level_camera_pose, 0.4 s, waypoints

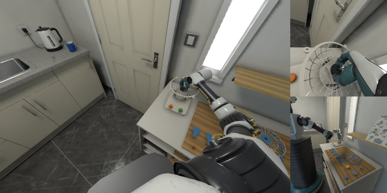R 306 566 598, 0 100 0, -23 0 97, 33, tips 16 24 124, 25 71 125, 6 73 126, -9 41 57, -21 40 52. Base. Head -26 47. Camera 705, 0 74 67, 100 0 0
R577641399500600500477500597033t500500500i500500500m500500500r500500500l500500500 B500500500 E500500

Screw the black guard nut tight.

R577642399500600500557500582018t501515496i498491498m500489497r499503499l500502498
